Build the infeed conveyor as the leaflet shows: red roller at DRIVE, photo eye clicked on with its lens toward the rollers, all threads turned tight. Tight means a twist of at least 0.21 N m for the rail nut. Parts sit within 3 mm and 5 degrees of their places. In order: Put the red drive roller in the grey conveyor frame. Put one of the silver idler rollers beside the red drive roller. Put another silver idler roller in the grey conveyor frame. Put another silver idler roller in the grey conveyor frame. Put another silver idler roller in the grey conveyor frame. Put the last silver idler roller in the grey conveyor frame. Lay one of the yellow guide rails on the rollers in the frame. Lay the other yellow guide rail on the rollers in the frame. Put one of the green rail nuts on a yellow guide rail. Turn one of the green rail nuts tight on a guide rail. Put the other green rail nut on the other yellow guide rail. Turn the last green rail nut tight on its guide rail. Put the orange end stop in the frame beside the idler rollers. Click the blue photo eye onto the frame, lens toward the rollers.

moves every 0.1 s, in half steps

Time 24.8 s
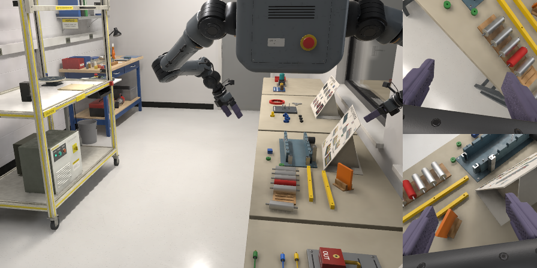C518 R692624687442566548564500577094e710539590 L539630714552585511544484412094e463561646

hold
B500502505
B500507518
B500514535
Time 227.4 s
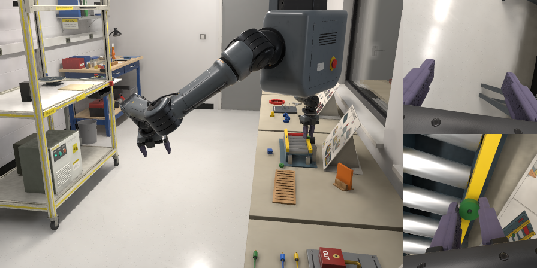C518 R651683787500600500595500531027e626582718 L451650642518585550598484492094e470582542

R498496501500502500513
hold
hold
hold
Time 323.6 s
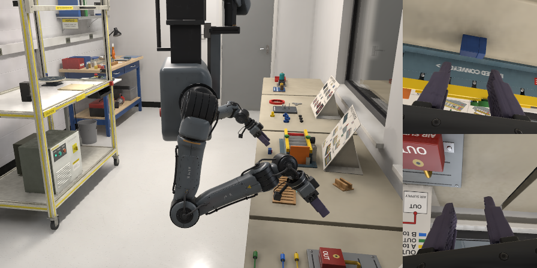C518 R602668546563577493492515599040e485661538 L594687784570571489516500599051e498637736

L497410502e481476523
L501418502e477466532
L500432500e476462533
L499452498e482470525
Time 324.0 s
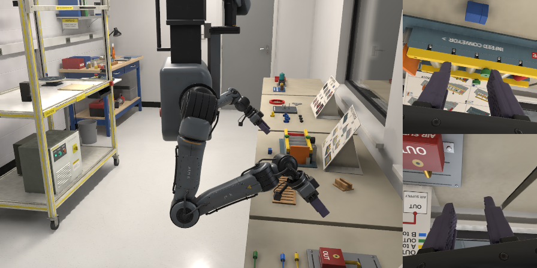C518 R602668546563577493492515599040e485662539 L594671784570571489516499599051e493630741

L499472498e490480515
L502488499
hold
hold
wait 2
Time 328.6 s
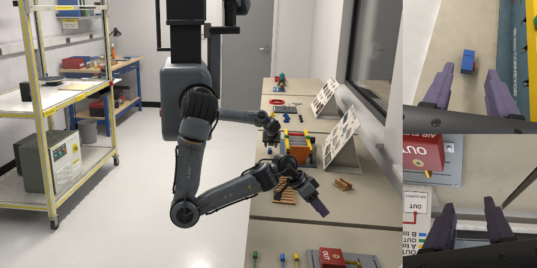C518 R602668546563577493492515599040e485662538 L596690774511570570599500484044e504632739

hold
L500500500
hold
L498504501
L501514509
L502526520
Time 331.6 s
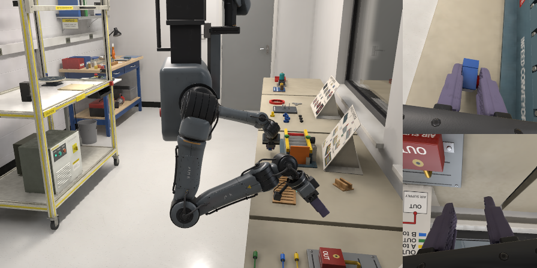C518 R602668546563577493492515599040e485662539 L597695784511571570599497487023e507629741

L509468492497478479500
L512470493496474474500
L513470495495472473500
L515470494495474473500
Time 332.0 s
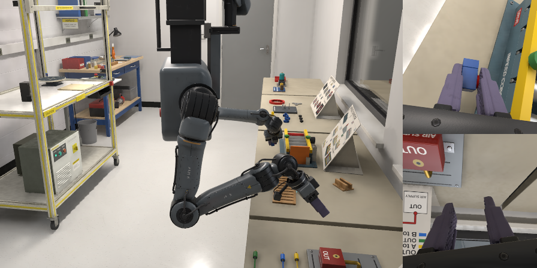C518 R602668546563577493492515599040e485662538 L600688782511571569598479506023e507632739

L514470492496474474500
L512470493496472474500
L514472492495472473500
L514472492495472473500
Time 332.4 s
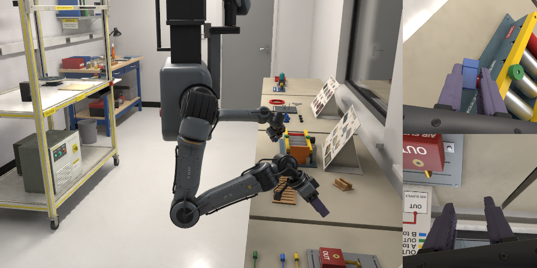C518 R602668546563577493492515599040e485662538 L603681780511571569588460527023e508634736

L515474491496474474500
L517476490496474474500
L517478490496472474500
L517480490495472473500
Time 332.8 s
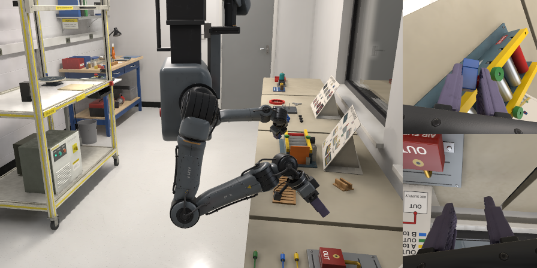C518 R602668546563577493492515599040e485662538 L606676778511571569571445545023e511636734

L520484490495474473500
L521486488496474474500
L522486487496472474500
L522488487496472474500
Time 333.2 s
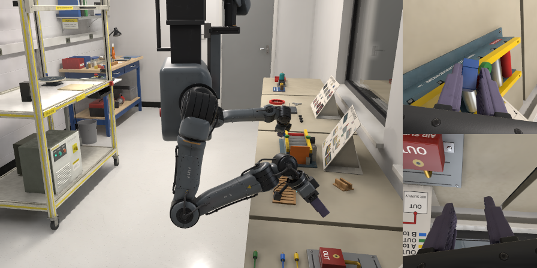C518 R602668546563577493492515599040e485662538 L611673776511571569547435560023e515636733

L522492487496474474500
L524494486495474473500
L528494484495472473500
L528496484496472474500
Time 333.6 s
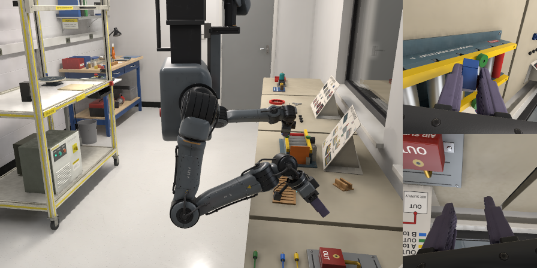C518 R602668546563577493492515599040e485662538 L616671773511571569519430569023e520635731

L529498485496474474500
L528500484495474473500
L529500483495474473500
L529500483495474473500
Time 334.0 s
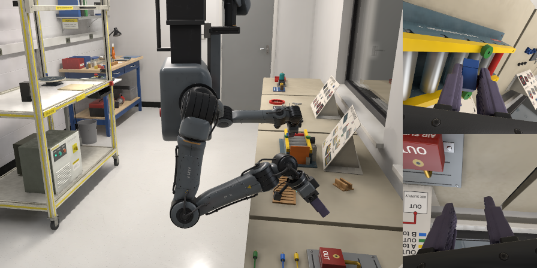C518 R602668546563577493492515599040e485662538 L623671769511571569490431572023e526634729

L529498483495472473500
L528500484496472474500
L528500484496474474500
L529500483495474473500
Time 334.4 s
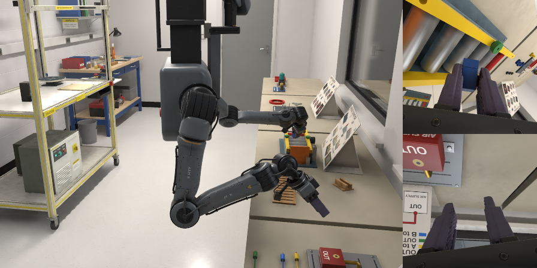C518 R602668546563577493492515599040e485662538 L629671765511571570462439569023e533633725

L529500483495474473500
L529500483496472474500
L528498484496472474500
L529498483495474473500
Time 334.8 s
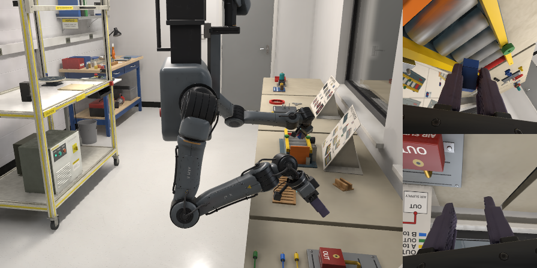C518 R602668546563577493492515599040e485662538 L635671762511571570437451560023e540631720

L529500483495474473500
L528500484496472474500
L529500483496472474500
L529500483495474473500
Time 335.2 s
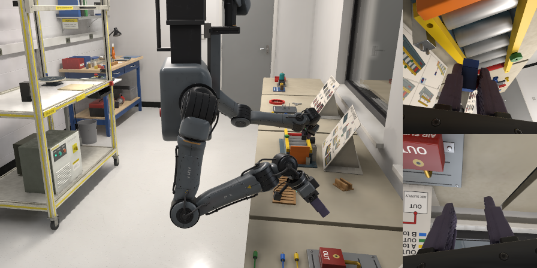C518 R602668546563577493492515599040e485662538 L642671758511571570417468546023e547629714

L529500483495474473500
L528500484496474474500
L528500484496474474500
L526502485496474474500
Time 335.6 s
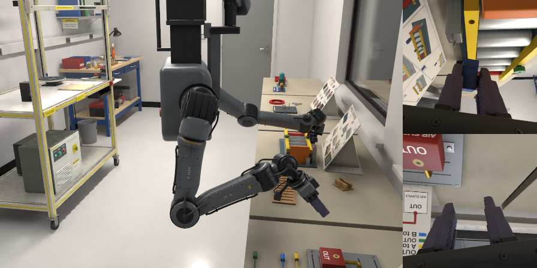C518 R602668546563577493492515599040e485662538 L648671755511571570405488528023e555626706

L520508486497478479500
L514516489498484485500
L510520494499492491500
L505520497
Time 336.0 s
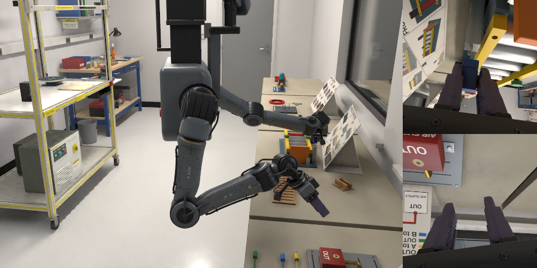C518 R602668545563577493492515599040e485662538 L651674752511571570401500516023e560623699

L502514499
hold
hold
hold
hold
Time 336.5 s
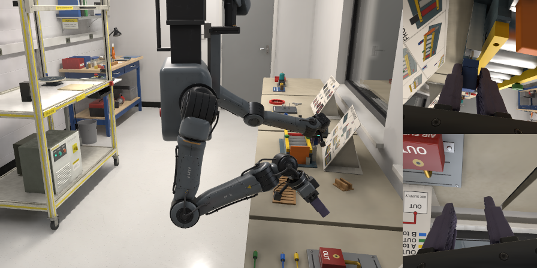C518 R602668546563577493492515599040e485662538 L652676752512571570401500516023e560623699

L500502500
L501504497
L501506497
L500508500
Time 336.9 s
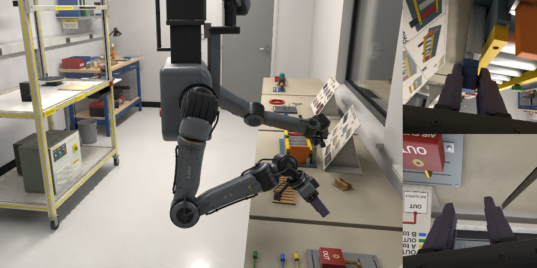C518 R602668546563577493492515599040e485662538 L652677752511571570401500516023e560623698

L500508500
L500508500
L500510500
L500510500
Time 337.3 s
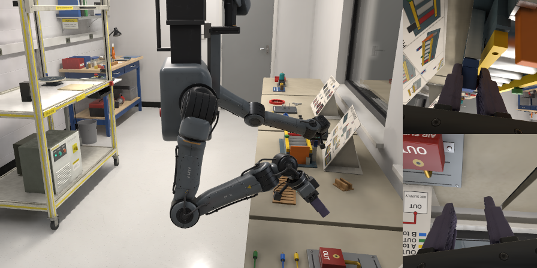C518 R602668546563577493492515599040e485662538 L652679752511571570401500516023e561623697

hold
L500500500
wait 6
L502502499
L502506499
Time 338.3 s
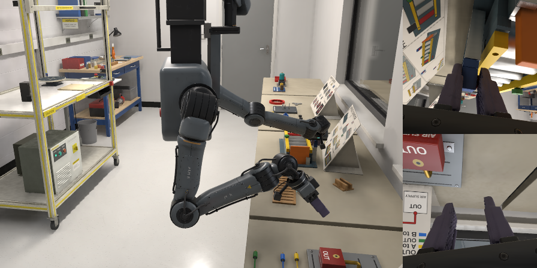C518 R602668546563577493492515599040e485662538 L652679752511571570401500516023e561623697

L500510500
L500514500
L500518500
L500522500
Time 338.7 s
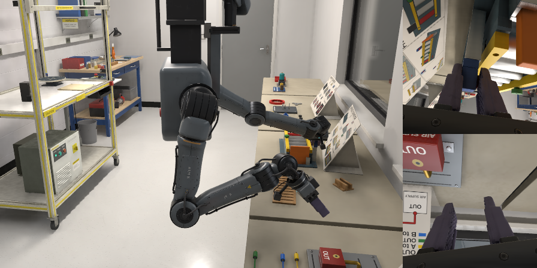C518 R602668546563577493492515599040e485661538 L652679752511570570401500515023e561622696

L500522500498502501500
L500500500498500501500
L500500500498502501500
hold
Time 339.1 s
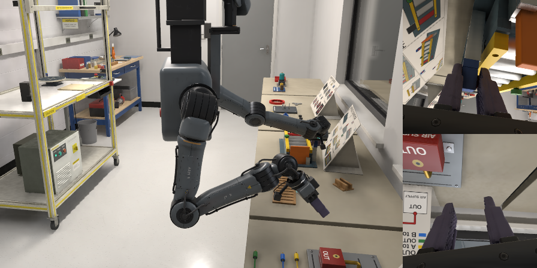C518 R602668546563577493492515599040e485662538 L652679752511570570401500515023e561623696

hold
hold
hold
L502500499498504501500
hold
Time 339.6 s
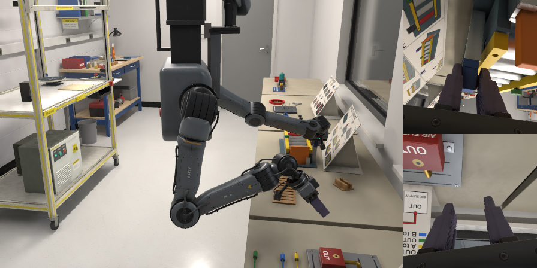C518 R602668546563577493492515599040e485662538 L652679752511570570401500515023e561623697

L503498501
L503496501498504501500
hold
hold
L501500502500500500500
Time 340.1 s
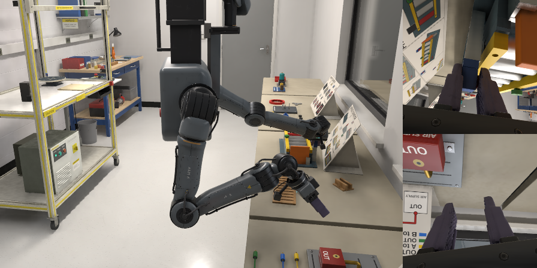C518 R602668545563577493492515599040e485662538 L652679752511571570401500516023e561623697

hold
hold
hold
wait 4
L500500500500502500514
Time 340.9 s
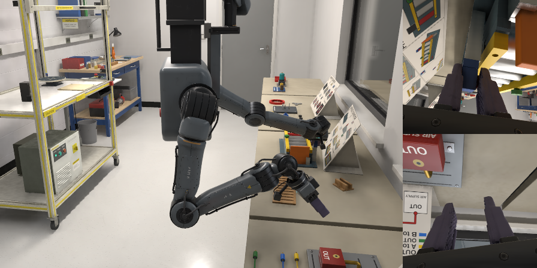C518 R602668545563577493492515599040e485662538 L652679752511571570401500516023e561622697

L501500502500500500500
hold
L500500500
hold
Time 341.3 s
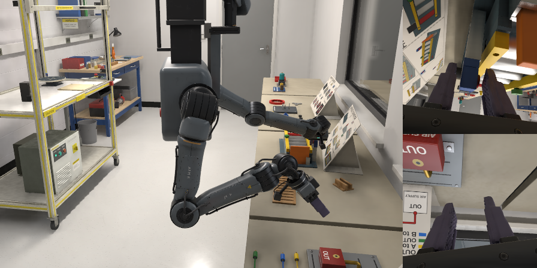C518 R602668546563577493492515599040e485662538 L652679752511571570401500515037e561622696

L501490497500502500500
L499472494498502501500
L497456488
L496444481
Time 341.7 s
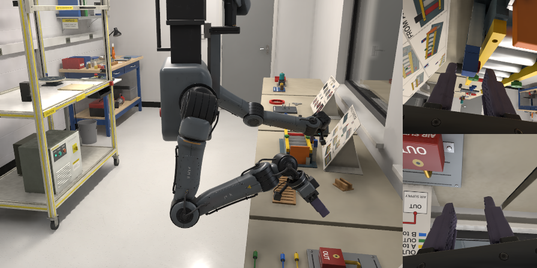C518 R602668546563577493492515599040e485662539 L652673750512571569401500516037e560624699

L495438464
L492440447
L491448445
L492458451
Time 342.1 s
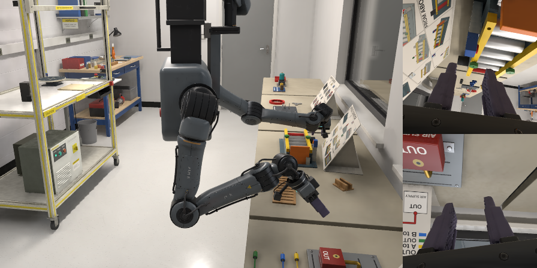C518 R602668545563577493492515599040e485662539 L650661740512571569401500517037e558623703

L495468464
L496480477
L497490488
hold
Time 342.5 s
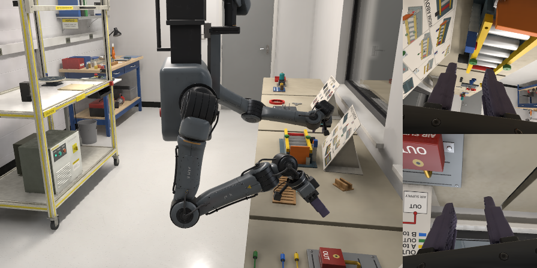C518 R602668546563577493492515599040e485662538 L649656734512571569401500517037e559621705

hold
hold
hold
hold
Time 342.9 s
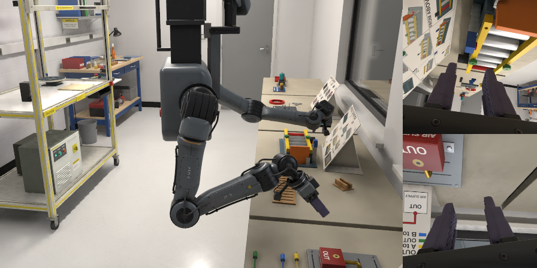C518 R602668546563577493492515599040e485662538 L649656734511571569401500516037e559621705

hold
hold
hold
hold
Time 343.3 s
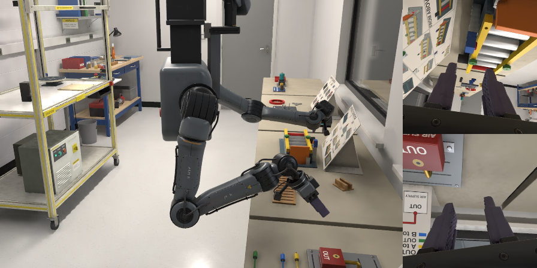C518 R602668546563577493492515599040e485662538 L649656734511571569401500516037e559621705

done
